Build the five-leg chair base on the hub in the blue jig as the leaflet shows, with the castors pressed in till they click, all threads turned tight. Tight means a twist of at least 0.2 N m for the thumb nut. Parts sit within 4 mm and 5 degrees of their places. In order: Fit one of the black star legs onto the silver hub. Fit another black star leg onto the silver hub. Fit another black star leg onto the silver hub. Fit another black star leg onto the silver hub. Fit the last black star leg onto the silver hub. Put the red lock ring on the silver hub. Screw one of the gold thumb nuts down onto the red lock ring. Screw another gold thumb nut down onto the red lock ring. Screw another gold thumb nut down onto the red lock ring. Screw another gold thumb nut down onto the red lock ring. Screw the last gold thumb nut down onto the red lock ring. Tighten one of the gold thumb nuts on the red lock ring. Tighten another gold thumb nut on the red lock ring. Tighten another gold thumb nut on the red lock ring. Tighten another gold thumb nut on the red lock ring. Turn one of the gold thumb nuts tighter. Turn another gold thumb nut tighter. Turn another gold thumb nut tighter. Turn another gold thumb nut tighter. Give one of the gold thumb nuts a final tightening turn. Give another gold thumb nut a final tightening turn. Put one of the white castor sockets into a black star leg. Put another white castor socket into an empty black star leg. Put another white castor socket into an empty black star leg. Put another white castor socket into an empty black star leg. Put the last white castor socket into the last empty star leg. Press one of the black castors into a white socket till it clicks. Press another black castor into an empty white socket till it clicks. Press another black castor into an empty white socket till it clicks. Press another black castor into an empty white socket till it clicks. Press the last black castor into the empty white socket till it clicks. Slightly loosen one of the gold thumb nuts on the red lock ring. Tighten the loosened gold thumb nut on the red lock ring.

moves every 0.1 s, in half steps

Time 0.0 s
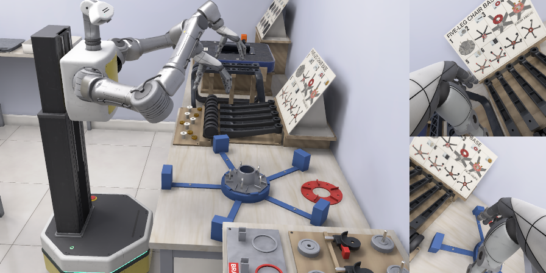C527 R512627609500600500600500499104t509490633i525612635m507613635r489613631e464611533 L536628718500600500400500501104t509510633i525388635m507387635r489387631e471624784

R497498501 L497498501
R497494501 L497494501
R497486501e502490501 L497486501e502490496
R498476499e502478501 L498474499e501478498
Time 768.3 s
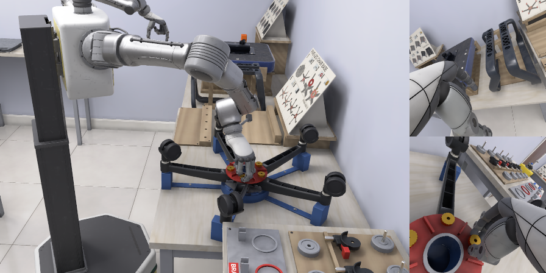C527 R540680541500600500543500410015t516535634i526567636m507566635r489543566e504570508 L445625777500600500408500461053t511496634i517402636m507453580r489456571e335558753

Rt503533486i497481493m499486494r500501497
Rt503532486i495482493m499487494r500501497
R500496500500498500500t504537483i495480492m499485493r500501497
R500496500500488500500t505538482i496479491m499484492
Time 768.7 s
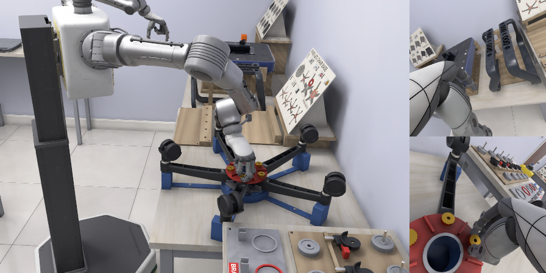C527 R540680541500600500544500410015t516534634i526567636m506565635r489545562e504570508 L445625777500600500408500461053t511496634i517402636m507453580r489456571e335558753

R500496500500478500500t504536484i497480492m500485493r500501498
R500496500501482498500t505539482i496478491m500484492r500502499
Rt504539482
Rt504538482
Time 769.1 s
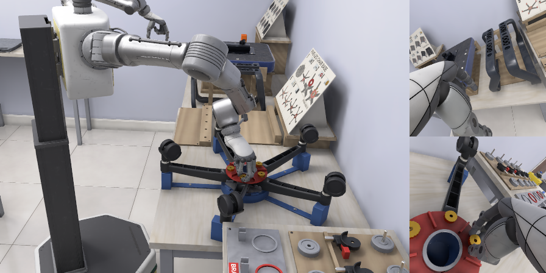C527 R540680541500600500553500416014t516535634i529565635m506565635r489547560e503569507 L445625777500600500408500461053t511496634i517402636m507453580r489456571e335558753

Rt504537483i494481492
R500496500500498500500t504536484m499485493
R500496500500488500500t504535484i494482493
R500496500500478500500t504535484
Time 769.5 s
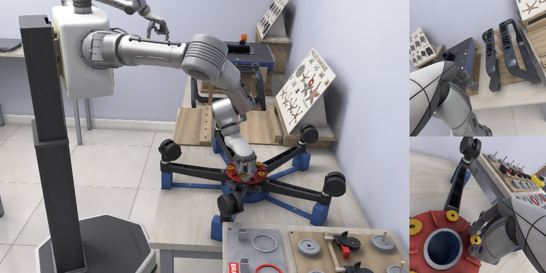C527 R541680541500600500559500419014t516535634i528565635m505565635r489547560e503569506 L445625777500600500408500461053t511496634i517402636m507453580r489456571e335558753

R498496499500482500500t504535485
Rt504534484i495481492
Rt504534485
Rt503534485i495480492
R499496497500498500500t504535484m501485492
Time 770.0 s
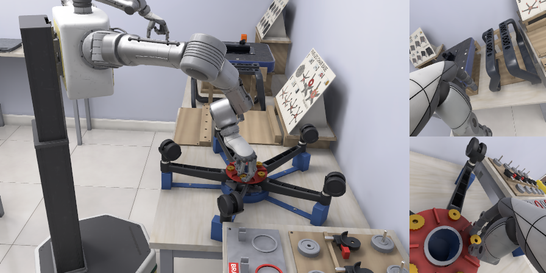C527 R541680541500600500563500422014t516536634i527566636m504565635r489547560e502568505 L445625778500600500408500461053t511496634i517402636m507453580r489456571e335558753

R499496497500488500500t503535484
R497496496500478500500t503535484
R497496496500482500500t503535484
Rt503535484i496479491
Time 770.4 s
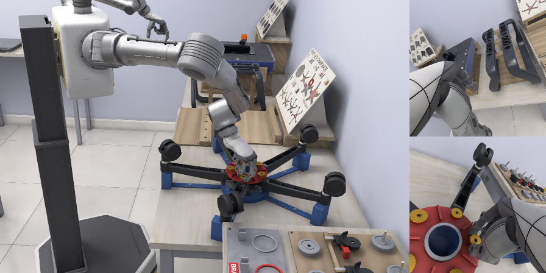C527 R540680541500600500571500429013t516536634i526566636m505564635r489547560e500567503 L445625777500600500408500461053t511496634i517402636m507453580r489456571e335558753

Rt503535484
Rt503535484
R499498497500496500500t503534484
R499496497500486500500t503534484
R499496497500476500500t503534484
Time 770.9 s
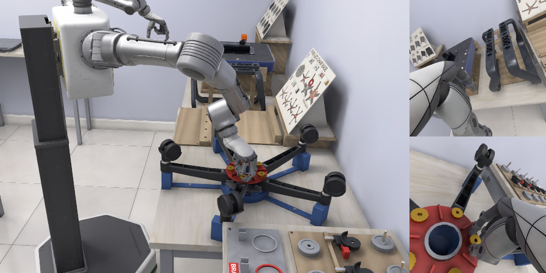C527 R540680541500600500573500432013t516536634i528566635m505564634r489547560e499567503 L445625778500600500408500461053t511496634i517402636m507453580r489456571e335558753

R499496497501482498500t503535484i494479491
Rt503535484i494478491
Rt502535484
Rt502536483
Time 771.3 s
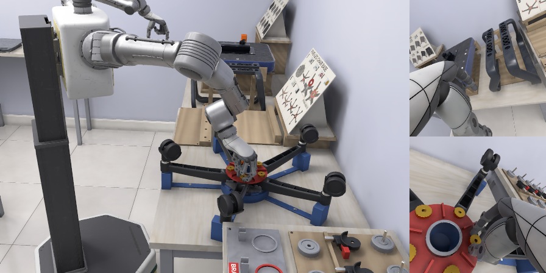C527 R540680541500600500578500437013t516536634i525567636m504564634r489547560e498567501 L445625777500600500408500461053t511496634i517402636m507453580r489456571e335558753

R499498497500496500500t502536483
R499498497500486500500t502536483
R497496496500476500500t502536483
R497496496498480499500t502536484i496476490
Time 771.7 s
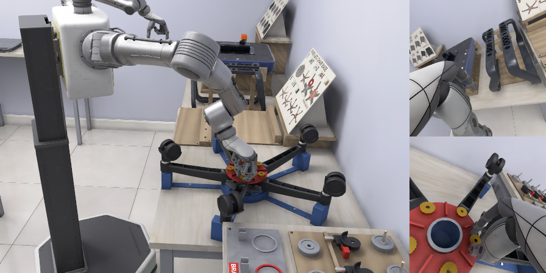C527 R540680541500600500584500446013t516536634i525567636m504564634r489547560e497566500 L445625777500600500408500461053t511496634i517402636m507453580r489456571e335558753

Rt502535484
Rt501535484i497476490
Rt501536484
R497498496499498502500t501537482m502485492
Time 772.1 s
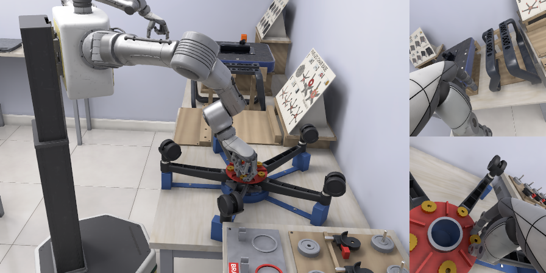C527 R540680541501600500585499447013t516536634i526567636m504564634r489547560e496566500 L445625778500600500408500461053t511496634i517402636m507453580r489456571e335558753

R498498495499486502500t501536483
R498498495500476500500t501536484m501485493
R498498495500482500500t500535484m500486493
Rt500535484
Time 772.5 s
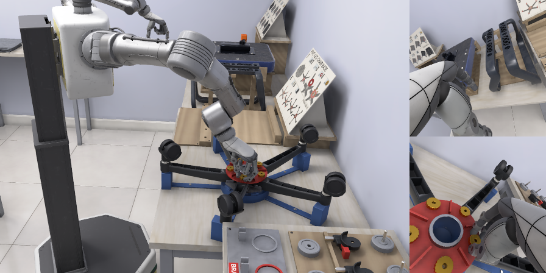C527 R540680541500600500590500457014t516536634i526567636m505565635r489547560e494565498 L445625777500600500408500461053t511496634i517402636m507453580r489456571e335558753

R498498495500498500500t500534484
Rt500534484
R497498496500496500500t500534484
R498498495500486500500t500534484
R498498495500478500500t499534485
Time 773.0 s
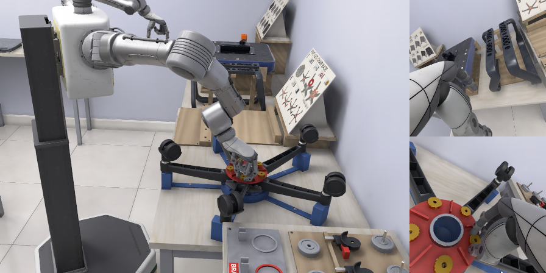C527 R540680541500600500592500461014t516536634i526566636m505565635r489547560e493565497 L445625778500600500408500461053t511496634i517402636m507453580r489456571e335558753

R498498495500482500500t500534484
Rt499535484
Rt499535484
Rt499535484
R497498496500498500500t499535484
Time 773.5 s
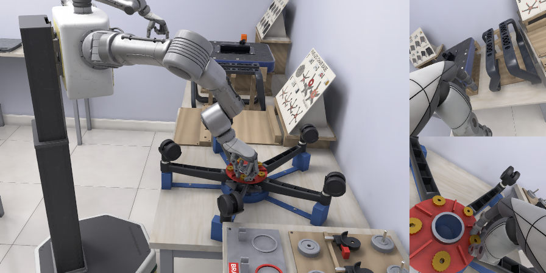C527 R540680541500600500595500468014t516535634i526566636m505565635r489547560e492564496 L445625778500600500408500461053t511496634i517402636m507453580r489456571e335558753

R497498496500488500500t499535484e495492497
R498498495500478500500t499534484
R498498495500482500500t499534485
Rt499535484
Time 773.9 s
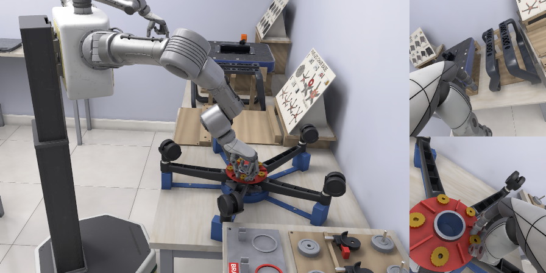C527 R540680541500600500598500478014t516536634i526566636m505565635r489547560e490563495 L445625778500600500408500461053t511496634i517402636m507453580r489456571e335558753

Rt499535484
Rt499534485
R497498496498498499500t499534485
R499498497498488499500t498534485
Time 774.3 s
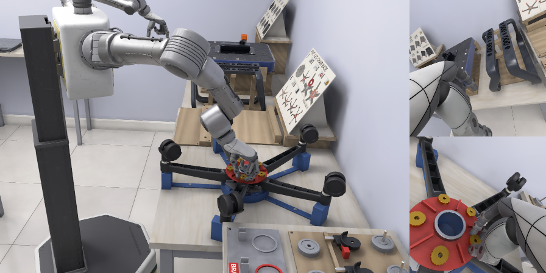C527 R540680541500600500598499480014t516536634i526566636m505565635r489547560e490563495 L445625778500600500408500461053t511496634i517402636m507453580r489456571e335558753

R500498496500478500500t498534485
R498498495500482500500t498534485
Rt498535485
Rt498534485
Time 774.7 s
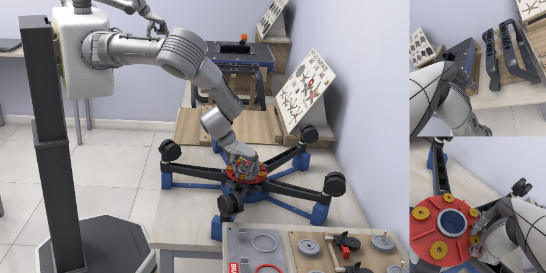C527 R540680541500600500600500490014t516535634i526566636m505565635r489547560e489563493 L445625778500600500408500461053t511496634i517402636m507453580r489456571e335558753

Rt498534485i495477490
R498498495500498500500t498534485m501487494
R498498495500488500500t498534485
R498498495500478500500t498535484
R498498495500482500500t498536483m500486493
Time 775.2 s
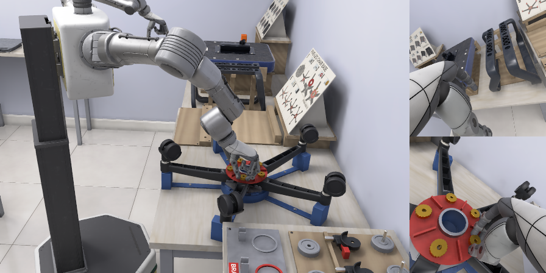C527 R540680541500600500600500499015t516535634i524567636m506565635r489547560e487562492 L445625778500600500408500461053t511496634i517402636m507453580r489456571e335558753

Rt498536483
Rt498536483
Rt498536483i497476489
R498498495500498500500t497537483m501485493
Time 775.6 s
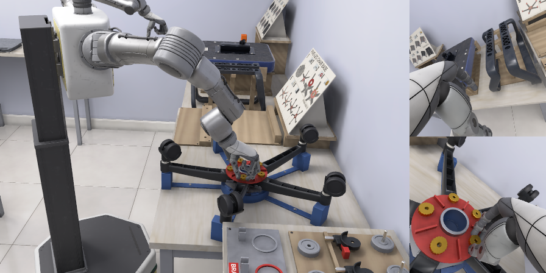C527 R540680541500600500600500502015t516535634i524567636m505565635r489547560e487562492 L445625778500600500408500461053t511496634i517402636m507453580r489456571e335558753

R498498495500488500500t497537483i498475489
R499498493500480500500t497537483i499476490
R498498495500484500500t497538482i498475489
Rt497537482m499486493
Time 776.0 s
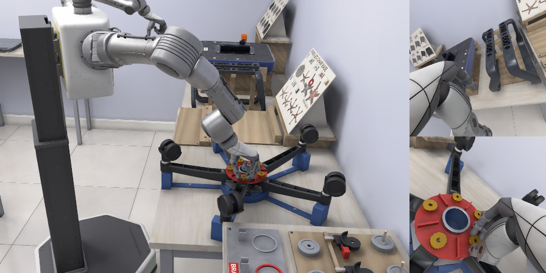C527 R541680540500600501599500511014t516535634i526566635m507565635r489547560e485562491 L445625777500600500408500461053t511496634i517402636m507453580r489456571e335558753

Rt497536483
Rt497536484
R498498495498498499500t496535484
R498498495498488499500t496536484
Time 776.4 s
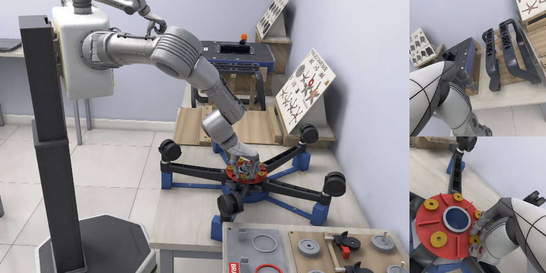C527 R540680540500600500599500515014t516535634i527566635m506565635r489547560e485562491 L445625778500600500408500461053t511496634i517402636m507453580r489456571e335558753

R500498496500478500500t496535484e490502492
R500498496500484500500t496535484
R500498496500494500500t496536484
Rt497536484
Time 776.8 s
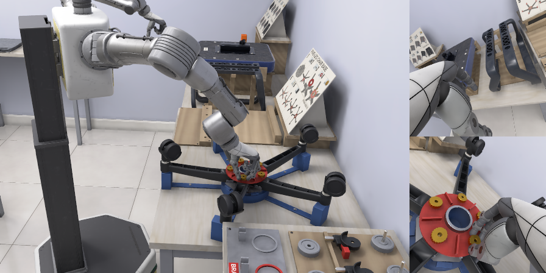C527 R541680540500600500597500524014t516535634i527565635m506565635r489547560e484562490 L445625777500600500408500461053t511496634i517402636m507453580r489456571e335558753

Rt497536484
Rt498527489i496482493m500489495
R500496496t498510497i498494498m500496498
Rt500499500i500501500m500501500
R497496496
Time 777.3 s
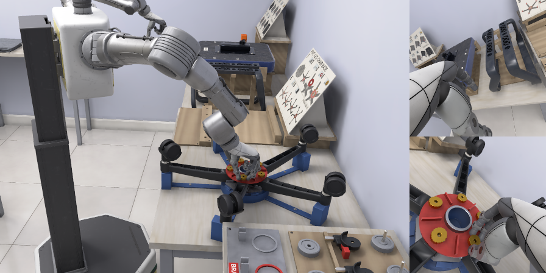C527 R541680540500600500597500524016t516533634i528566635m506566635r489547560e484562490 L445625778500600500408500461053t511496634i517402636m507453580r489456571e335558753

R497496496i500501500m500501500
Rt500500499m500501500
R498496499t500498500i499502500m500503500
R498496499t499494499i499506499m500507499r500499503
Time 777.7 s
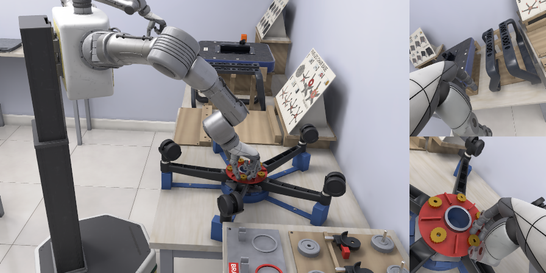C527 R541679540500600500597500524020t516532634i528569636m506568635r489547560e484561490 L445625777500600500408500461053t511496634i517402636m507453580r489456571e335558753

R498494499t499492500i499508499m500508500r500497506
R498476499t499495500i498506499m500505500r500497507
R496456495502506501500i499502500r500498507
R481450476506534501500t500501500r500499505
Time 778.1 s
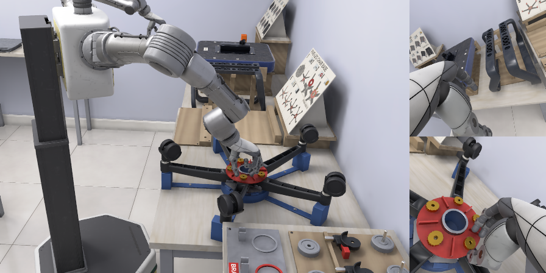C527 R541676540500600500597500523034t514525634i526576635m506575635r489544567e480559488 L445625777500600500408500461053t511496634i517402636m507453580r489456571e335558753

R465458456512564500500
R455476441514586499500i500499500r500500502
R451492436517596498500
R451500436517600494500
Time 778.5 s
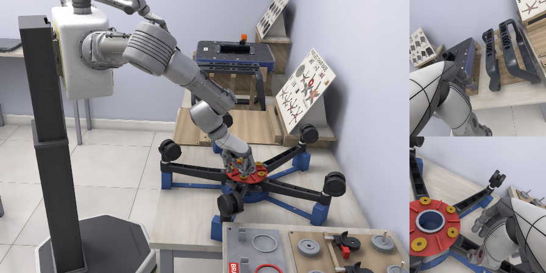C527 R532669529504599510594500465032t515526634i526575635m506575635r489543571e470557482 L445625777500600500408500461053t511496634i517402636m507453580r489456571e335558753

R451502436515602490500
R449502435511602488500
R446502436508600486500
R447502439506602485500
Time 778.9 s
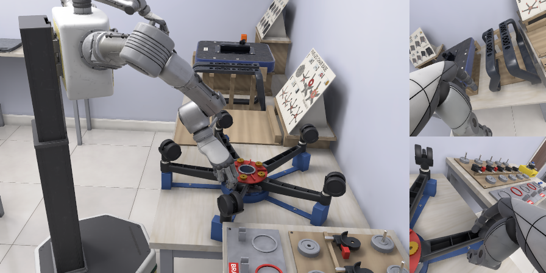C527 R522669515522597511544500410032t515527634i526575635m506575635r489543571e469558482 L445625777500600500408500461053t511496634i517402636m507453580r489456571e335558753

R449502443503600486500e532506513
R454502447499590486500e534508517
R465502456495576488500
R473506469497554494500
